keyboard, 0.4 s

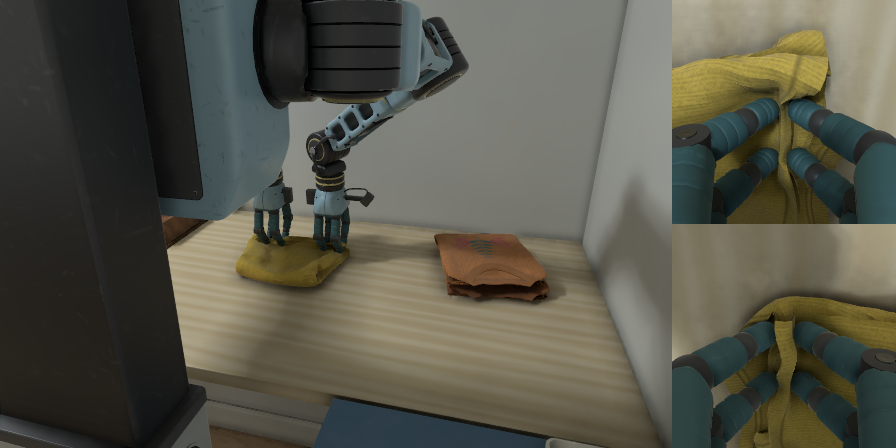R -14 441 967, 2 100 6, -30 7 -95, 8, tips 19 -11 132, 19 13 132, -19 12 131, -19 -12 132. L -145 442 1008, 2 100 7, 30 -7 95, 5, tips 18 10 131, 19 -11 131, -19 -11 132, -19 10 132. Base. Camera 465, -1 38 93, 100 2 0

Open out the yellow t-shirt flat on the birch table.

R> d1 w4 x8 thumb 0 7 0 index 0 -3 0 middle 0 -4 0 ring 0 6 0 L> d1 w4 x5 thumb 0 -7 0 index 0 4 0 middle 0 4 0 ring 0 -6 0
